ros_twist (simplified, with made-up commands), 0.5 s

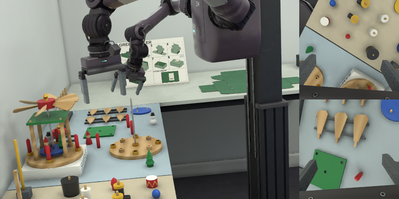R 385 -407 162, 34 -33 -88, -94 -18 -29, 110. L 505 269 321, 0 0 -100, 93 36 0, 110. Base. Camera 557 1578 649, -13 -96 -26, -98 16 -9

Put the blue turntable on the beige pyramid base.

right_twist: {linear: {x: -0.091, y: -0.080, z: -0.086}, angular: {x: -0.41, y: -0.06, z: 0.41}}
right_gripper: {position: 0.110}
left_twist: {linear: {x: -0.001, y: -0.001, z: 0.001}, angular: {x: 0.00, y: 0.00, z: 0.00}}
left_gripper: {position: 0.110}
cmd_vel: {linear: {x: 0.000, y: 0.000}, angular: {z: 0.000}}
